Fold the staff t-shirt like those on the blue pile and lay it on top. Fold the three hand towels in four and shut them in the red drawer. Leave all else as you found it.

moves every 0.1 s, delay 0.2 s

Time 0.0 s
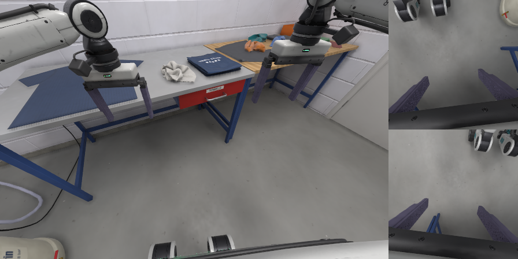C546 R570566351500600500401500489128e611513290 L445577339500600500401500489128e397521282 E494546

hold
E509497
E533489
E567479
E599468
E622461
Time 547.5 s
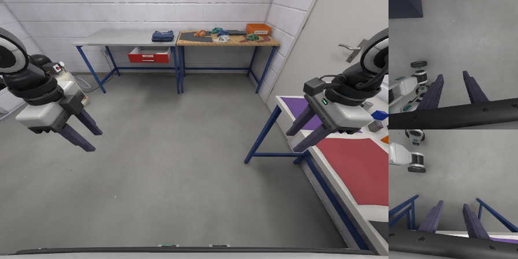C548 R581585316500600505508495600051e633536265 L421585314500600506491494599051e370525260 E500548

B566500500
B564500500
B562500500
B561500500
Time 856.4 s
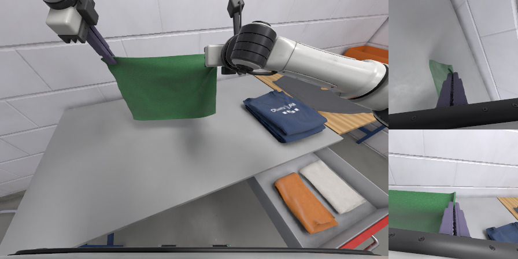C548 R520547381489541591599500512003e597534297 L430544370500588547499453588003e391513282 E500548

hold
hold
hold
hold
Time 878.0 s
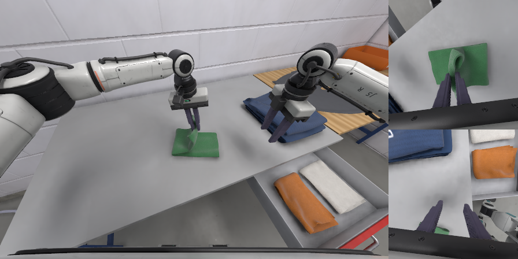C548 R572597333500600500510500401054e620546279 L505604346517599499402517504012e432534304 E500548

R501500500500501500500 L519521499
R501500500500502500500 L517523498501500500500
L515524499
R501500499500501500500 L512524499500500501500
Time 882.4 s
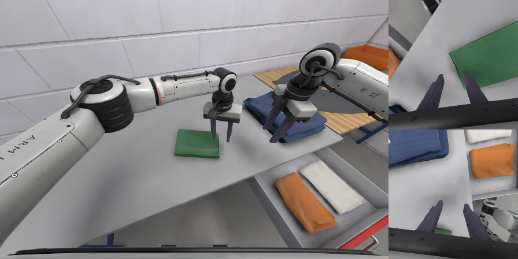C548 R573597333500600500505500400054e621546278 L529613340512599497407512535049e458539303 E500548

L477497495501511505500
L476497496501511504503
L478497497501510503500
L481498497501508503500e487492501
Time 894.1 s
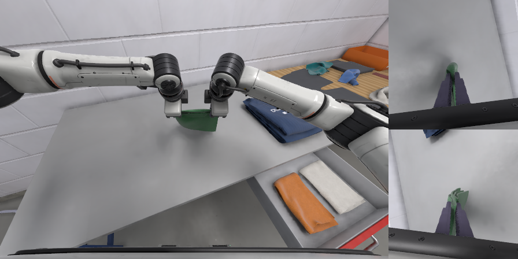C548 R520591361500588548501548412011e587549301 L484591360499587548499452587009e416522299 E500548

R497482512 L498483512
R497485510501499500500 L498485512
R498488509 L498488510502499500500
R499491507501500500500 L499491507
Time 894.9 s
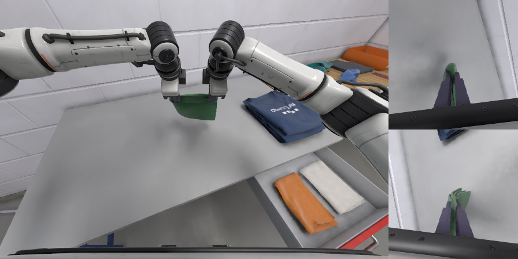C548 R518580369500587549502549413011e582543303 L482580368498587550498450587009e417518299 E500548

hold
hold
hold
hold
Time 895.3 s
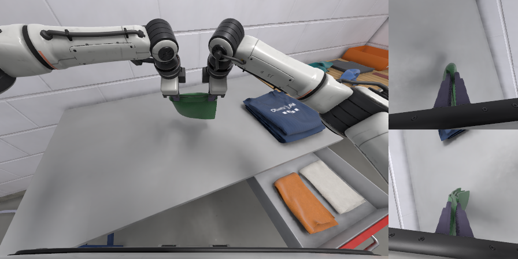C548 R518579369500587549502549413011e582543303 L482579369499587550499450587009e417518299 E500548

hold
hold
hold
hold
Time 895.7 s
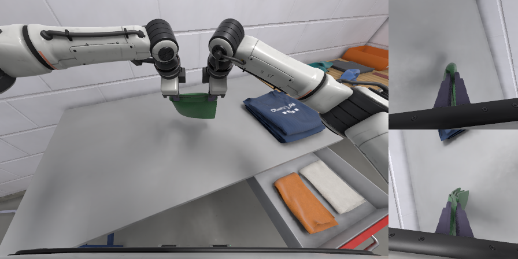C548 R518579369500587549502549413011e582543303 L482579369499587550499450587009e417518299 E500548

hold
hold
hold
hold
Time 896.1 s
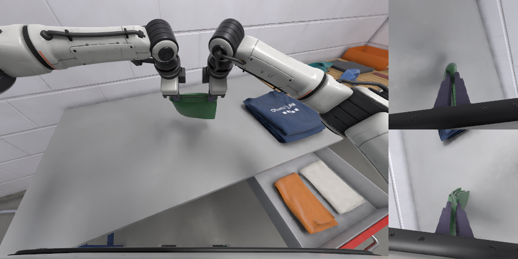C548 R518579369500587549502549413011e582543303 L482579369499587550499450587009e417518299 E500548

hold
hold
hold
hold
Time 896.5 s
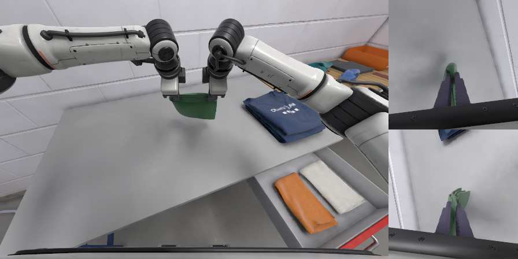C548 R518579369500587549502549413011e582543303 L482579369499587550499450587009e417518299 E500548

hold
B498500494
B494500483
B490500469
R502499499 L502499499 B486501457
B482501446
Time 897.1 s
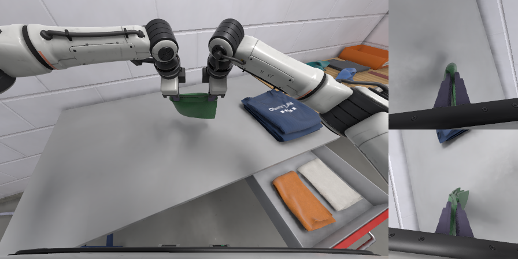C548 R518579369500587549502549413011e582543303 L482579369499587550499450587009e417518298 E500548

L501499500 B479501437
R501499499 L501499500 B477501431
L501499500500501501500 B476502428
R501500500500501500500 B476502427
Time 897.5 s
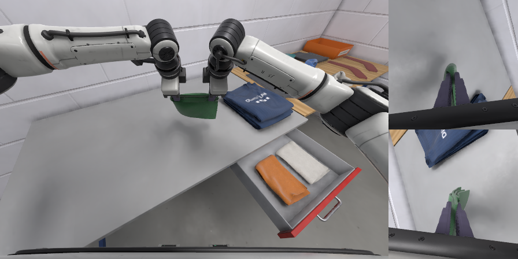C548 R518579369500587549502549413011e582543303 L482579369499587550498450587009e418518299 E500548

B476502428
B477501431
B479501437
R499500500 B482501446
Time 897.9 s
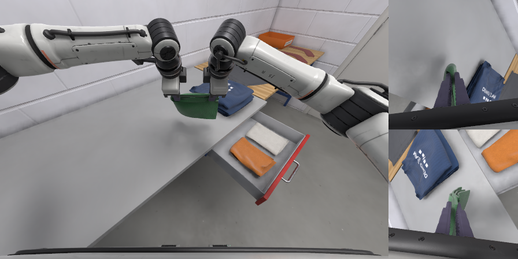C548 R519579369500587550501550413011e583543303 L483579369498587550499450587009e418518299 E500548

B486501457
L498501500 B490500468
R499500501 B494500481
B499500491
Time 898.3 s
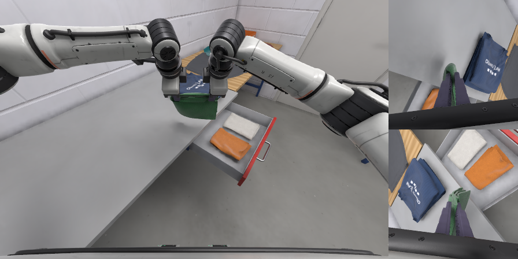C548 R518579369500587550501550413011e582543303 L483579369498587550499450587009e418518299 E500548

R498500500 L498500500 B508500489
B519500476
R502501502 L502501502 B530499459
R503502502 B539498446
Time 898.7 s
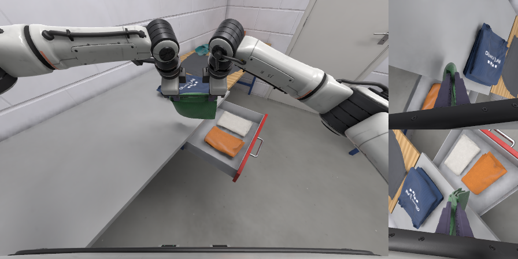C548 R518579369500587550501550413011e582543304 L482579369498587550499450587009e418518299 E500548

R503501501 B546497437
B549497432
L501500500 B550497431
L501500500500501500500 B547497434
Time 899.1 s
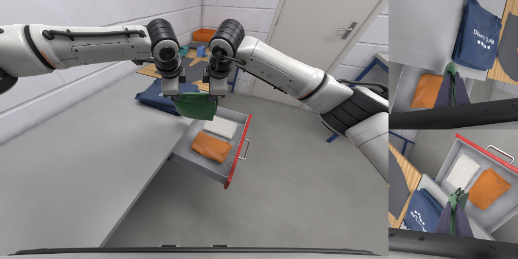C548 R518579369500587550501550413011e582543303 L482579369498587550499450587009e418518299 E500548

B542497441
B535498452
B525499465
R498499499 L498499499 B514500480
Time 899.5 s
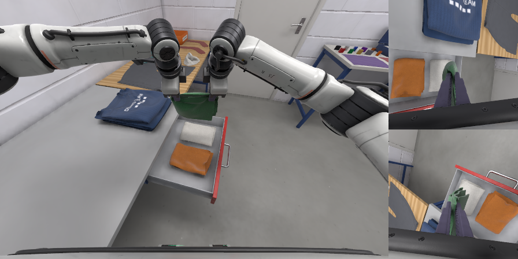C548 R518579369500587549501549413011e582543303 L483580369498587549499451587009e418518299 E500548

L498498498
L498498498
R499499499
L500500500500500500500
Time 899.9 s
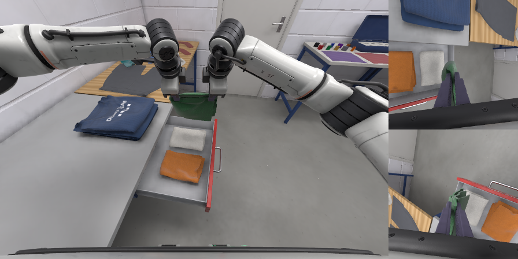C548 R518579369500587549501549413011e582543303 L482579369498587549499451587009e417518299 E500548

hold
hold
hold
hold
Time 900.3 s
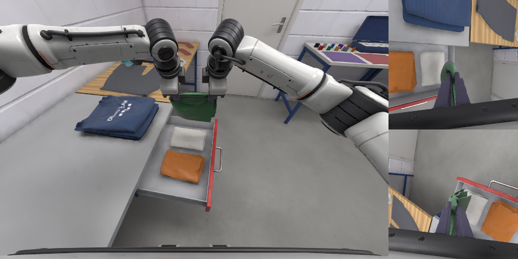C548 R518579369500587550501550413011e582543303 L482579369499587550499450587009e417518299 E500548

hold
hold
hold
hold
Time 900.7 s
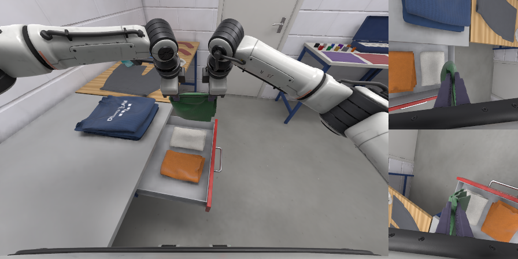C548 R518579369500587550501550413011e582543303 L482579369499587550499450587009e417518299 E500548

hold
hold
hold
hold
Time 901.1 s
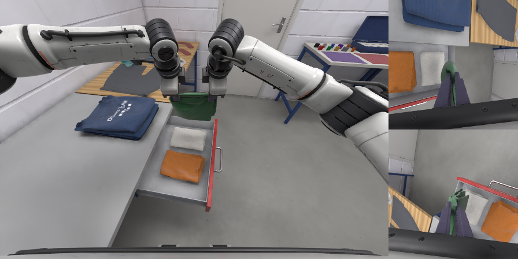C548 R518579369500587550501550413011e582543303 L482579369499587550499450587009e417518299 E500548

hold
hold
hold
hold
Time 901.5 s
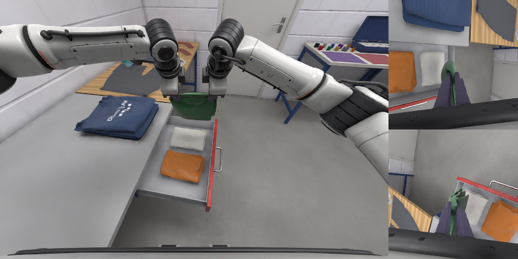C548 R518579369500587550501550413011e582543303 L482579369499587550499450587009e417518299 E500548

hold
hold
hold
hold
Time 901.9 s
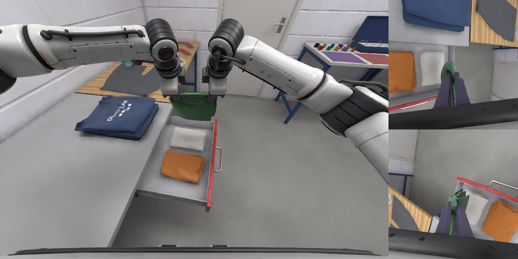C548 R518579369500587550501550413011e582543303 L482579369499587550499450587009e417518299 E500548

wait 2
R499502502 L499502504
R498505505501501500500 L498505508501502500500
R496508509501502500500 L497508511
R495510511501502500500 L496510514501502500500
R495512512501503500500 L496512517501503500500
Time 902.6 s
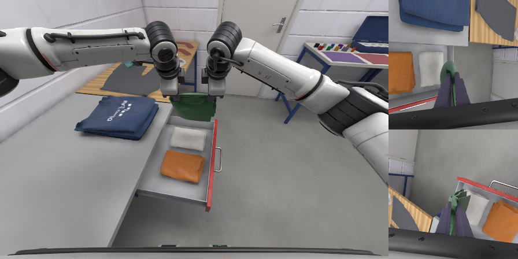C548 R517581371501587550500550413011e580544303 L481581372500587550500450587009e417520299 E500548

R495514513502503500500 L495514518502504500500
R494515513502503500500 L495515518502504500500
R495515513502503500500 L496516518502503500500
R496516512501503501500 L497516517502503500500
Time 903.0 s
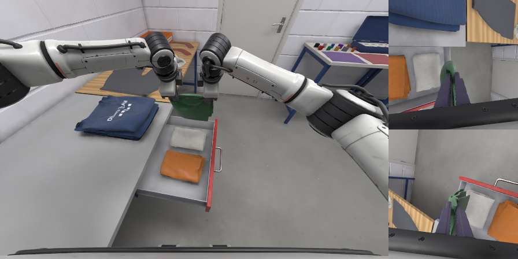C548 R515587376503586551497551414011e577545304 L479587378502586551503449586009e417523300 E500548

R497516512502503501500 L497516515502504500500
R496516511502503500500 L497516514502504500500
R496517510502503500500 L497516514502503500500
R497518509501503500500 L498517513501503500500
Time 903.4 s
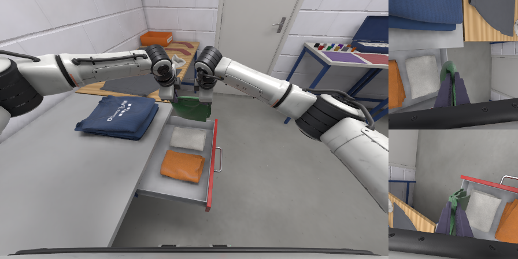C548 R513594381505585553493553415011e572548304 L478594385504585553507447585009e418528301 E500548

R499518509502503500500 L499518511501504500500e504509502
R499517509502503501500 L500518510502504500500e504508502
R500518508502503500500 L499518510502503500500
R500518507501502500500 L500519508502503500500
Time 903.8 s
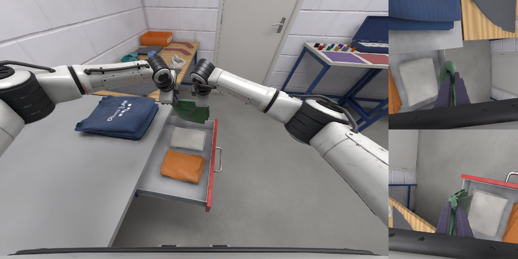C548 R512602386508584554489555417011e567551304 L477602391507584554511446583009e420533302 E500548

R500518507502502500500 L501518507502503500500
R500519506 L501519506
R500520505 L501520506502501500500
R501521505502500500500 L501521506
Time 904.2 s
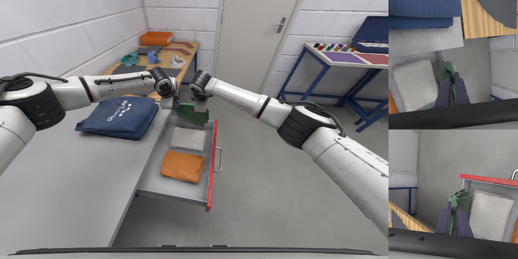C548 R512610389509583555487556418011e564555304 L477610394509583555514444582009e421538302 E500548

R501522505 L500521505502500500500
R501519504502500500500 L501519504
R500516503 L501516503
R500512502501500500500 L500512502501500500500
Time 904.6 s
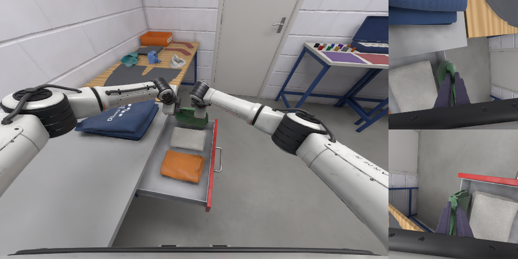C548 R513620391510582557487558420011e562560302 L477621397510582557514442581009e425546302 E500548

R501508501 L500509501502500500500
R500504500501500500500
R500501500
hold
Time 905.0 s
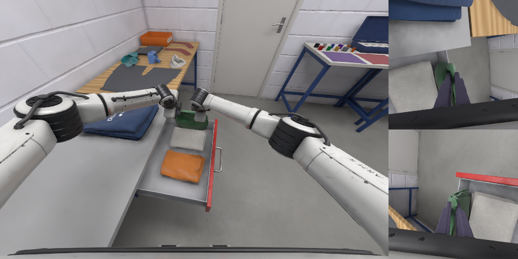C548 R513624392510581558487559420011e561561302 L477624398509581558513441580009e426548302 E500548

L500500500
hold
hold
hold
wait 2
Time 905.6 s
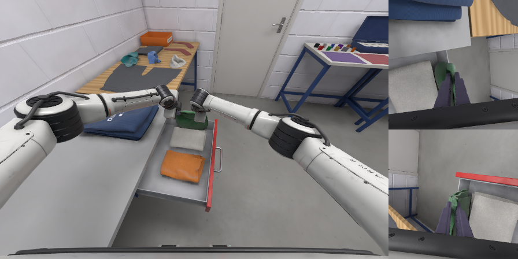C548 R513624392510581558487559420011e561562302 L477624398509581558513441580009e426548302 E500548

R499498498 L500498498
R499496496 L500496497
R499494494 L499494495
R499495493 L498494493e491492499
R499496491 L498496490e489492498
R499498489 L498498488e489495498
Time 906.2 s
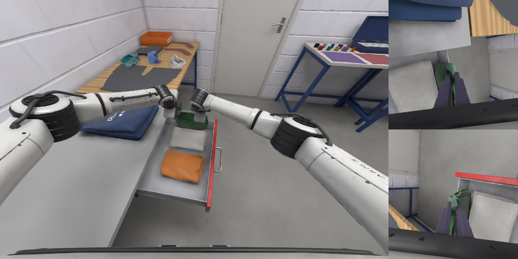C548 R512623390510581558487559420011e562562302 L477623396509581558513441580009e424547302 E500548

R498500487501500500500 L497500488501500500500
R498502488 L498501489
R499503492501501500500 L499503492501501500500
R499504496 L500505496501501500500
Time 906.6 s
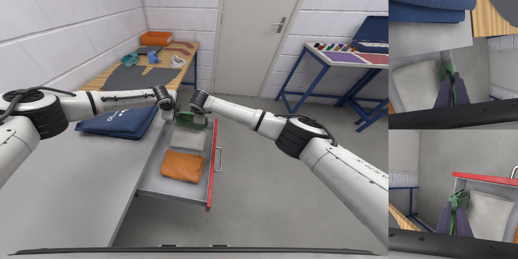C548 R511622385509580559487560421011e566563301 L476622391509580559513440579009e418544301 E500548

R499508498501500499500 L499508498501500500500
R499511499 L500510499
R499512499501500500500 L500512499502500500500
R500511500 L500512500
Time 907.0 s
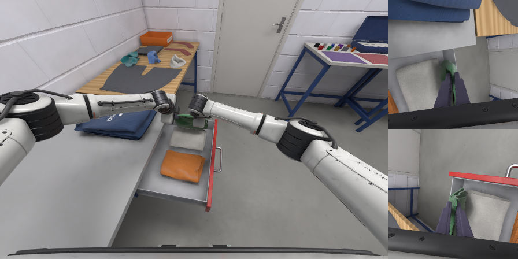C548 R511624383510580560487561422011e566565300 L476624389510580560513440579009e418546300 E500548

R500509500501500500500 L500509500
R500507500 L500506500
L500504500
hold
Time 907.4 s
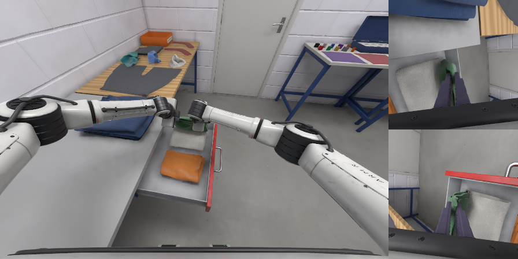C548 R511629383510579560487561422011e565566300 L476629389510579561513439578009e418548300 E500548

hold
hold
R500502498 L500501498
R500504496 L499503496
R499506494 L499506494
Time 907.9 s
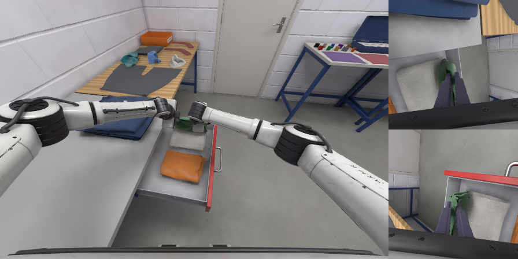C548 R511630382510579560487561422011e565567300 L476630388510579561513439578009e418549300 E500548

R499507493 L498508493
R498509491 L498509491
R498511489 L498510490
R498511489 L499511490
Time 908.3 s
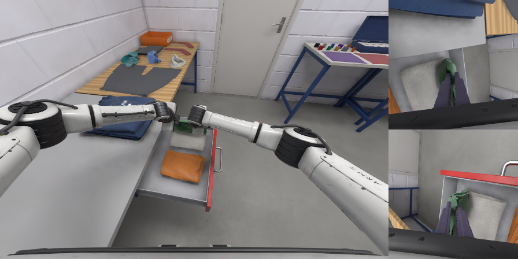C548 R511632380510579561487561422011e566568299 L475633386510579561513439578009e417550299 E500548

R498510490 L498511490
R498511490 L498511490
R499511489 L498511489500501500500e496502498
R499511489499500501500 L498511489499501500500
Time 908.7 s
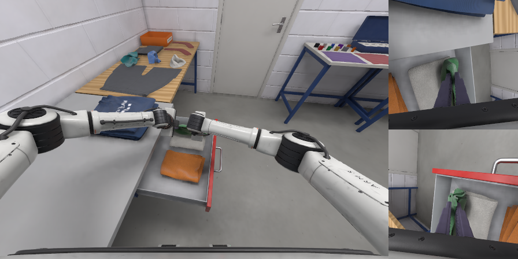C548 R510637375510579561487561422011e567571297 L475637381510579561513438578009e415553298 E500548

R498512489497500501500 L498511489497500500500
R498512489496500500500 L498512489496500501500
R498512489497500500500 L498512489497500501500
R498512489497500501500 L498512489497500501500
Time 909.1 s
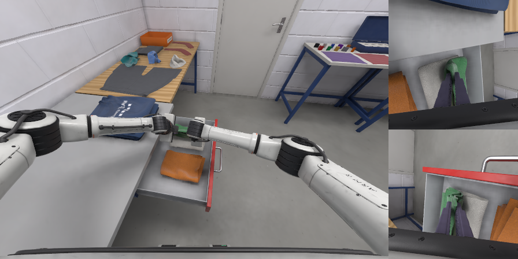C548 R509642370510581558487559420011e567574296 L474642376510581558513441580009e413554297 E500548

R498511489497500501500 L498511489497500501500
R499510491497500501500 L499510490497501501500
R499509492497500500500 L498509492497501501500
R499507494498500500500 L499507494
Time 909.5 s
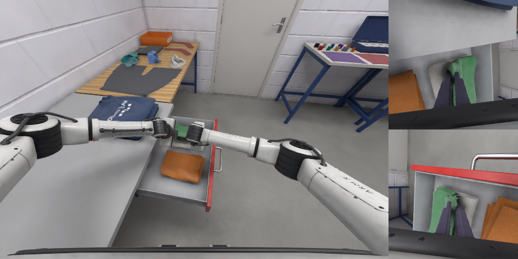C548 R508647366509583555486555418011e567576295 L473647372509583555514445582009e413556297 E500548

R499505496 L499505496499500500500
R500502498499500501500 L500503497499500500500
R500500499 L500501499
R500500500
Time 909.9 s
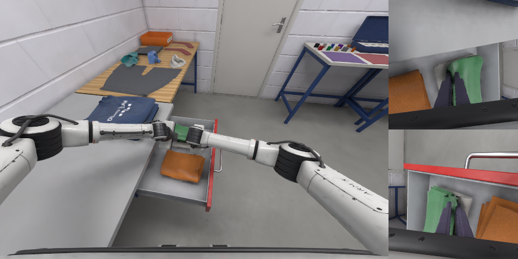C548 R508650363508585553486553416011e567578294 L473650369509585553514447583009e413557296 E500548

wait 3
R500500499 L500500499
R500500498 L500500498499500500500
R500500497499500500500 L499500497
R500500496 L499500496498500501500
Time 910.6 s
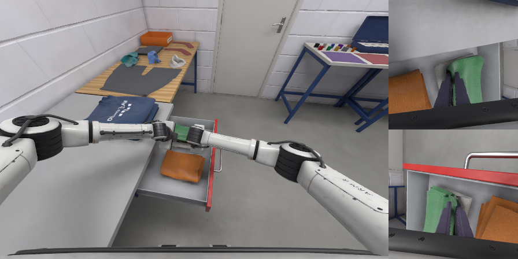C548 R508650363508585552486553416011e567578294 L473650369509585552514447584009e413557296 E500548

R499500496498501500500 L499500495
R499501495 L499500495
R499500495499500500500 L498500496498500500500
R500500496499500500500 L499500496
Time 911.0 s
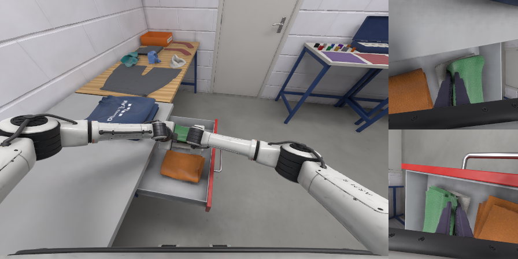C548 R507650361509586551486551415011e567578294 L472650367508586551514448584009e412556296 E500548

R500500497 L500499497
R500500498499500500500 L499500498
R500500499 L499500499
hold
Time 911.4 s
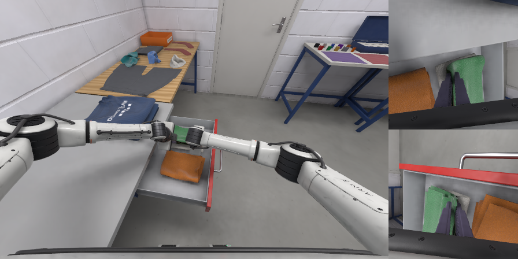C548 R507650360509586550486551415011e568578293 L472650366508586550514450585009e411556296 E500548

hold
R500499500498500501500 L500500500498500501506
R499498499497500501510 L500499499497500501510
R499498499497500501508 L500497498496500501500
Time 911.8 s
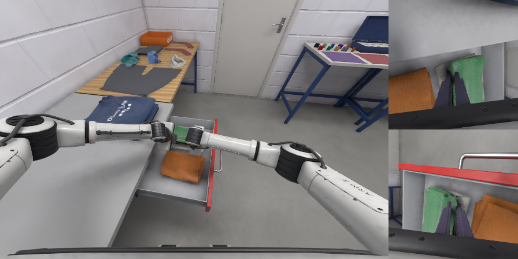C548 R507650359508587549486549414011e568578294 L472650365508587549514450586009e411556296 E500548

R499497498496500501517 L500497498495500501519
R499496497495499501500 L501497498495500501500
R499497497494499501514 L501497497495500501507
R499497496494499500500 L499496496495500501500
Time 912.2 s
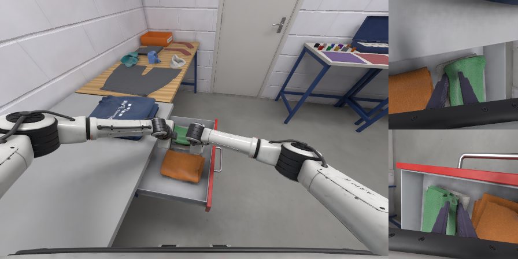C548 R507649359507589544485545412021e568577294 L472649365507590544514455588028e412554297 E500548

R499497495495498500505 L499497495495500501505
R499498495496498501500 L499498495496500500500
R500498496497499501500 L500498495496501500500
R500498497498499500500 L499499496
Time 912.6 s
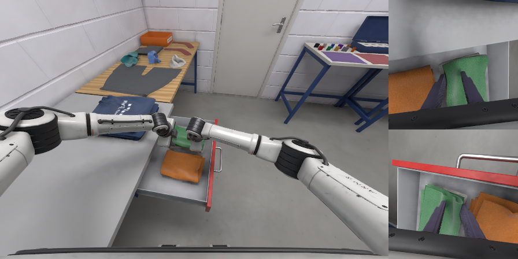C548 R507648357505593537487538408039e568575295 L472648363506593537515462591040e413553298 E500548

R500499498498499500500 L499499498498500501500
R500500498
R500500499499501500503 L500499500500500500503
L500500500
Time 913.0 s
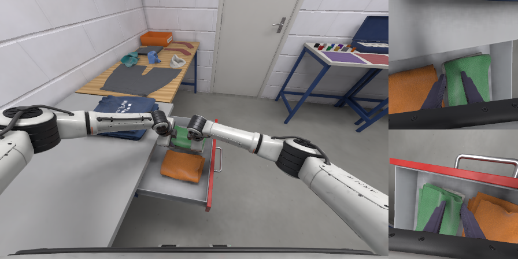C548 R506647356504594534488534407039e568575295 L471647362505594534516466593040e413552298 E500548

R499500500500500500500
hold
hold
hold
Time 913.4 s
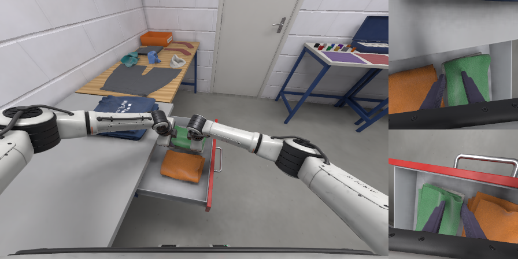C548 R506647355505594534488534407042e568575295 L471647362506594534516466593043e413552298 E500548

hold
R500495497499499500500 L500495496498500500500e499493501
R499489494497497500500 L499489493497500500500
R499483492496496501500 L498483492496500501500
R500479491495494501500 L497479490495500501500
R503474493495491500500 L497473491496500501500
